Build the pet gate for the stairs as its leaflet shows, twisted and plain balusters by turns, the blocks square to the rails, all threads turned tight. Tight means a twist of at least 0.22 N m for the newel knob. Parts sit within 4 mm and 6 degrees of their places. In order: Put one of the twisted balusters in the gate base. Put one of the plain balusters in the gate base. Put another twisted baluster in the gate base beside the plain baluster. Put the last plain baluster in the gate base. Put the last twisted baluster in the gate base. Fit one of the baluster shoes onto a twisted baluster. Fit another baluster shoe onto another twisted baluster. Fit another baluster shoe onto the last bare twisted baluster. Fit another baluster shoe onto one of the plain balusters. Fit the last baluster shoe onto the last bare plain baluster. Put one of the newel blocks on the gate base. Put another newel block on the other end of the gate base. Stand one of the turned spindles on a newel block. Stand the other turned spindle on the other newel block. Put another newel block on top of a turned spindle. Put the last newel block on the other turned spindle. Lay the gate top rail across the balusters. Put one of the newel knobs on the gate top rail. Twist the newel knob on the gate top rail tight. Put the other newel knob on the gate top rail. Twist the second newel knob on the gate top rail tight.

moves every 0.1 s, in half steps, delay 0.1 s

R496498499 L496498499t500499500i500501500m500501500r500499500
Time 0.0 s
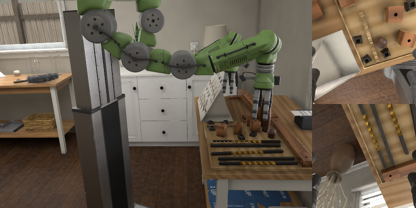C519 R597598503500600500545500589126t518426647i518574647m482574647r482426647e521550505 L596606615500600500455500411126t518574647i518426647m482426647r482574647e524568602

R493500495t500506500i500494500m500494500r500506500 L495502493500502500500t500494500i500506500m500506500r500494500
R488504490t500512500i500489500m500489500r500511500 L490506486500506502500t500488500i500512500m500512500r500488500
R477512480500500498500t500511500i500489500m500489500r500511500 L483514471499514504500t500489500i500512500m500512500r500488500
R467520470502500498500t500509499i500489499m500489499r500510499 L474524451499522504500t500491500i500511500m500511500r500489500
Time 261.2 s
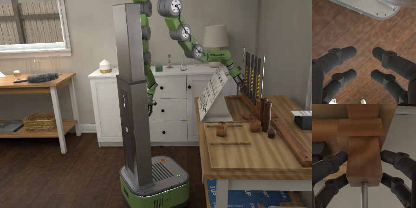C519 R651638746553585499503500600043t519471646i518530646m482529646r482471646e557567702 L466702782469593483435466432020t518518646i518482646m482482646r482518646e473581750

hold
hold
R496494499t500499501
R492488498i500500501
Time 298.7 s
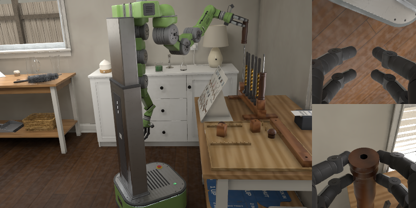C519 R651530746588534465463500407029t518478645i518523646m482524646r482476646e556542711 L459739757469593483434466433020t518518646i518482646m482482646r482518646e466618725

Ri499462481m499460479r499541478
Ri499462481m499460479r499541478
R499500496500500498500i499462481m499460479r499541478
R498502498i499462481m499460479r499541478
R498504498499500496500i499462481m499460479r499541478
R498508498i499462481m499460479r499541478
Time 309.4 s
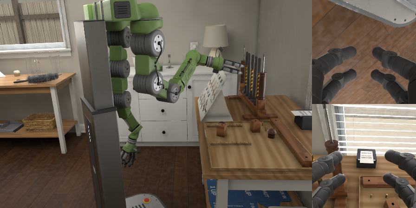C519 R610584624595527487489493401056t518464646i518536646m482536647r482464646e509597575 L438739657468593483434466433020t518518646i518482646m482482646r482518646e445618625

R531568433501492523500
R524576438501490523500
R516584446502490521500
R511588451502490517500
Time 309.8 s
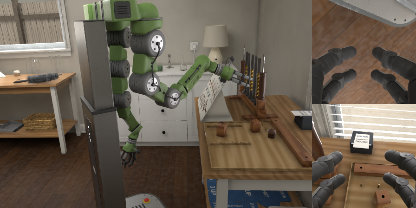C519 R617599610590542494497493400056t518464646i518536646m482536647r482464646e508600566 L438739657468593483434466433020t518518646i518482646m482482646r482518646e445618625

R506592454503490515500
R501592455505490513500
R497592456505492513500
R497590458506494511500
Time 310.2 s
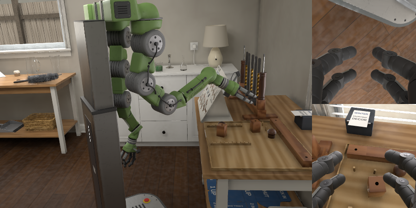C519 R618619601585552502504496400056t518464646i518536646m482536647r482464646e504604558 L438739657468593483434466433020t518518646i518482646m482482646r482518646e445618625

R496584462507494508500
R495570466505496505500
R493550474503498505500
R495528485502498502500
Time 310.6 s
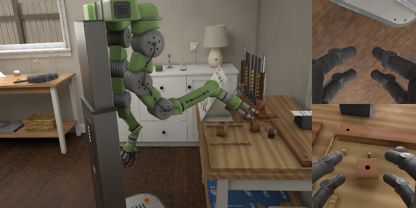C519 R617636594582557506508500400056t518464646i518536646m482536647r482464646e499608553 L438739657468593483434466433020t518518646i518482646m482482646r482518646e445618625

R497512493
hold
hold
hold
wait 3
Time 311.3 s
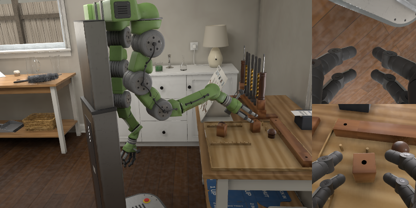C519 R617639593582557507509500400056t518464646i518536646m482536647r482464646e498608552 L438739657468593483434466433020t518518646i518482646m482482646r482518646e445618625

R500498502
hold
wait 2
R500504498
R504512499
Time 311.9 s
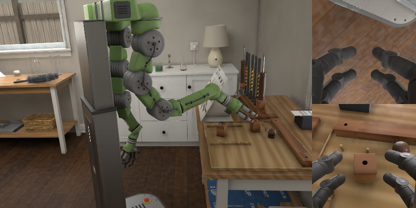C519 R617639593582557507509500400056t518464646i518536646m482536647r482464646e498608552 L438739657468593483434466433020t518518646i518482646m482482646r482518646e445618625

R510526500
R515536499
R515544499
R515542499
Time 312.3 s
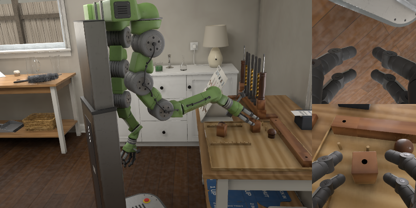C519 R619644593582557507509500400056t518464646i518536646m482536647r482464646e500609553 L438739657468593483434466433020t518518646i518482646m482482646r482518646e445618625

R513534499
R508524500
R506514501
hold
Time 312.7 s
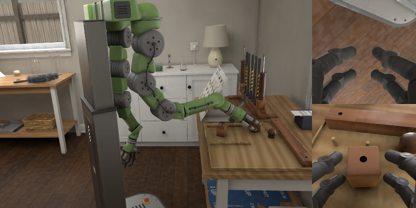C519 R622651593582557507509500400056t518464646i518536646m482536647r482464646e503610554 L438739657468593483434466433020t518518646i518482646m482482646r482518646e445618625

R500500498
hold
hold
hold
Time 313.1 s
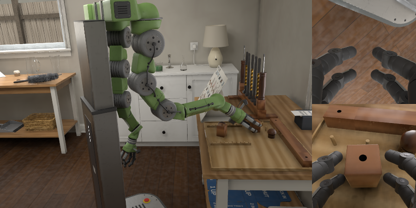C519 R623653593582557507509500400056t518464646i518536646m482536647r482464646e503610554 L438739657468593483434466433020t518518646i518482646m482482646r482518646e445618625

Rt500505500i500495500m500494500r500505500
Rt500511500i500489500m500489500r500511500
Rt500512500i500488500m500488500r500512500
Rt500503499i500495499m500494499r500505499
Rt500512496i500482495m500481494r500518495
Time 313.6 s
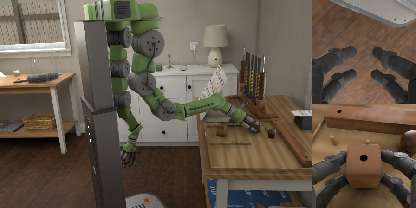C519 R623653593582557507509500400039t518473647i518528647m482528647r482472647e503610554 L438739657468593483434466433020t518518646i518482646m482482646r482518646e445618625

Rt500524491i500466486m500465485r500534486
Rt500530487i500459479m500458478r500542479
Ri500460480m500459479
R498494500
R496488499
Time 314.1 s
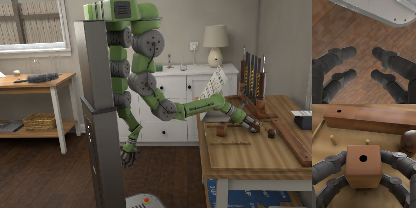C519 R623653593582557507509500400035t518474646i518526645m482525646r482474646e503610554 L438739657468593483434466433020t518518646i518482646m482482646r482518646e445618625

R494478501
R494464501
R495446503500500498500
R502428509501500494500
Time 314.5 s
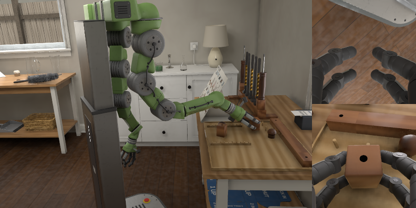C519 R622649593582557507509500400035t518475645i518526645m482525646r482474646e502610554 L438739657468593483434466433020t518518646i518482646m482482646r482518646e445618625

R511416517502502492500
R523408527500502490500
R530402539500502490500
R533402544500502492500
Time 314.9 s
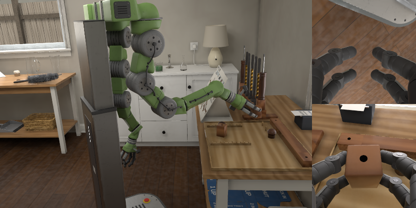C519 R625632597585553507508500400035t518475645i518526645m482525646r482474646e504607555 L438739657468593484434466433020t518518646i518482646m482482646r482518646e445618625

R535402546499504494500
R535400546501506494500
R533398546503506497500
R531398544503506497500
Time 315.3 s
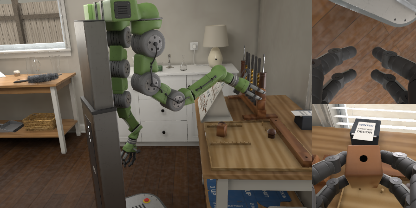C519 R632611607587548505505500400035t518475645i518526645m482525646r482474646e515601564 L438739657468593483434466433020t518518646i518482646m482482646r482518646e445618625

R532396542505506497500
R530396539506506499500
R527394537506506499500
R525392538506506501500
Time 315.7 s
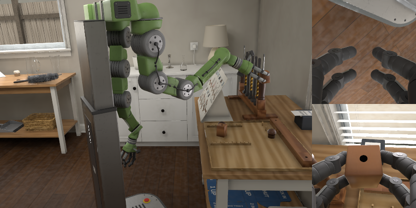C519 R640589616588547502500503400035t518475645i518526645m482525646r482474646e527591574 L438739657468593483434466433020t518518646i518482646m482482646r482518646e445618625

R520394539505506503500
R517394543505504503500
R513400552501502504500
R509406561498500508500
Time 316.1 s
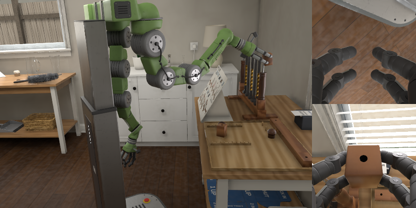C519 R645567624587548500496507400035t518475645i518526645m482525646r482474646e537575584 L438739657468593483434466433020t518518646i518482646m482482646r482518646e445618625

R508424565496498509500
R506450565494498511500
R505482554492498509500
R502506539494498507500
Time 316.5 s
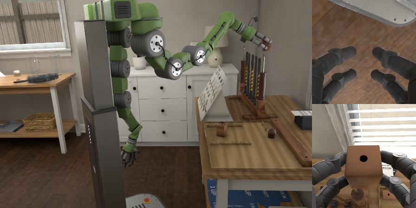C519 R647552638584555498496503400035t518475645i518526645m482525646r482474646e544555595 L438739657468593483434466433020t518518646i518482646m482482646r482518646e445618625

R500518520497498503500
R499514506
R498508498500498500500
R499502496
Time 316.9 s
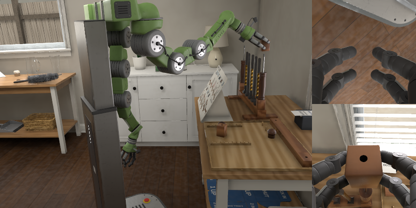C519 R648555644582557497496500400035t518475645i518526645m482525646r482474646e544550598 L438739657468593483434466433020t518518646i518482646m482482646r482518646e445618625

hold
hold
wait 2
R497498495
hold
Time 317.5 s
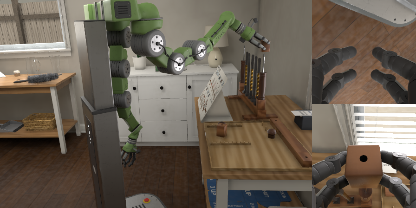C519 R648555644582557498497500400035t518475645i518526645m482525646r482474646e544551598 L438739657468593483434466433020t518518646i518482646m482482646r482518646e445618625

hold
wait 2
R497500497
R497502497
R497506497500500498500
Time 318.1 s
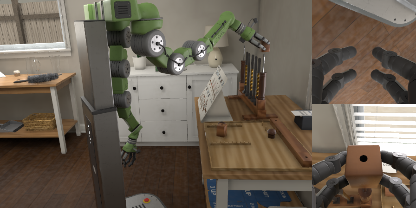C519 R648555644582557498497500400035t518475645i518526645m482525646r482474646e544551598 L438739657468593483434466433020t518518646i518482646m482482646r482518646e445618625

R497508497
R497510497
R497508497
R497510497
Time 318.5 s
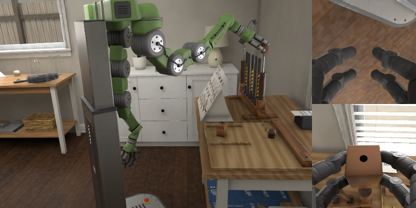C519 R647557644582557498497500400035t518475645i518526645m482525646r482474646e544553597 L438739657468593483434466433020t518518646i518482646m482482646r482518646e445618625

R497510497
R498508498
R498504498500500498500
R498502498
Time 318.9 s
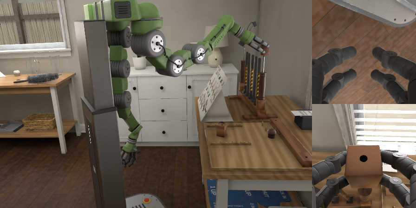C519 R647560644582557498497500400035t518475645i518526645m482525646r482474646e543555597 L438739657468593483434466433020t518518646i518482646m482482646r482518646e445618625

hold
hold
R498508498
R498522498
R498546498
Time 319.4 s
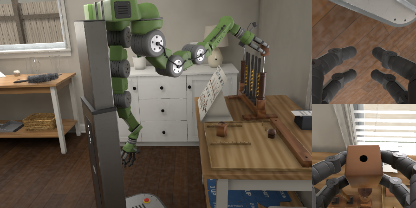C519 R647561644583556498497500400035t518475645i518526645m482525646r482474646e543556597 L438739657468593483434466433020t518518646i518482646m482482646r482518646e445618625

R500566498
R500578498
R500578498500500500500
R498564498
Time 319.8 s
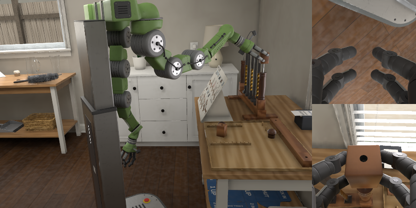C519 R648574644583556498497500400035t518475645i518526645m482525646r482474646e542563596 L438739657468593483434466433020t518518646i518482646m482482646r482518646e445618625

R498544498
R498522498
R498510498
R498504498
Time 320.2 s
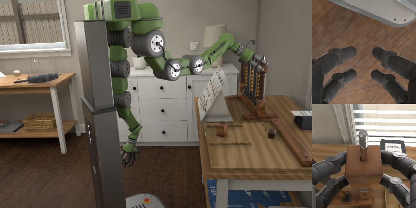C519 R648584644583556497497500400035t518475645i518526645m482525646r482474645e541568595 L438739657468593483434466433020t518518646i518482646m482482646r482518646e445618625

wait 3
Rt500515495i500478492m500477492r500522492
Rt499500500i500499500m500499500r500501500
Rt500499500i500501500m500501500r500499500
Rt500499500i500501500m500501500r500499500
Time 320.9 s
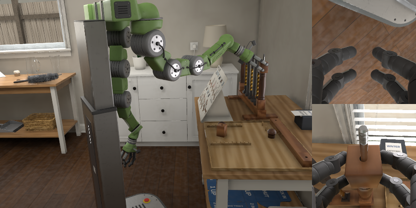C519 R648585644583556497497500400038t518473646i518527646m482527646r482473646e541569595 L438739657468593483434466433020t518518646i518482646m482482646r482518646e445618625

Rt500499500i500501500m500501500r500499500
Rt500498500i500502500m500502500r500498500
Rt500491500i500509500m500509500r500491500
Rm500509500
Rm500507500
Rt500498501r500497501
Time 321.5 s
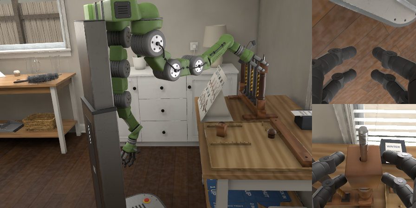C519 R648585644583556497497500400054t518465646i518534646m482534646r482466646e541569595 L438739657468593483434466433020t518518646i518482646m482482646r482518646e445618625

R494498499i500501501
R488494497
R476488499
R461482500
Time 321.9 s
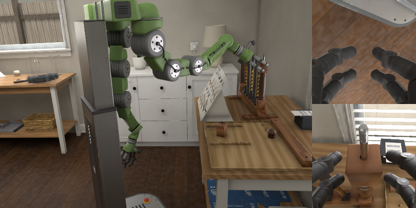C519 R647585644583556497497500400059t518463647i518537647m482537646r482462647e540569594 L438739657468593483434466433020t518518646i518482646m482482646r482518646e445618625

R445480498
R433476496500502498500
R422480493503504497500
R411486487505506495500
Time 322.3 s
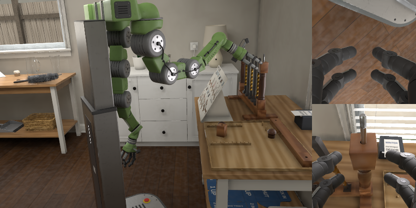C519 R636581644583556498497500400058t518463647i518537647m482537646r482462647e534573593 L438739657468593483434466433020t518518646i518482646m482482646r482518646e445618625

R404496479506508493500
R400506472508510491500
R397512465510510492500
R398518460512510492500
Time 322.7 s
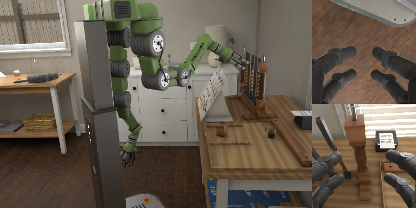C519 R616579640586552497493505400058t518463647i518537647m482537646r482462647e521582588 L438739657468593483434466433020t518518646i518482646m482482646r482518646e445618625

R403526455512510492500
R409534450510512492500
R418544445508512491500
R431556442506510493500
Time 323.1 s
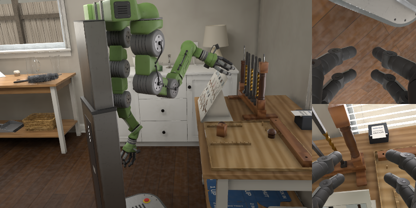C519 R596584631588547495487515402058t518463647i518537647m482537646r482462647e506593576 L438739657468593483434466433020t518518646i518482646m482482646r482518646e445618625

R444570439503512497500
R454578437500512502500
R463584437497512505500
R469586436496512507500
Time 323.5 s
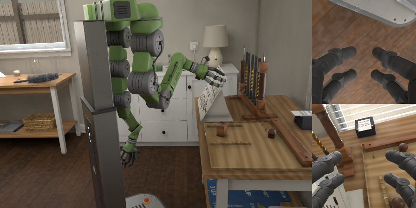C519 R583598619589544490480518404058t518463647i518537647m482537646r482462647e497601561 L438739657468593483434466433020t518518646i518482646m482482646r482518646e445618625

R475586437494514509500
R477584436492514510500
R477584434491514512500
R477582434491516512500
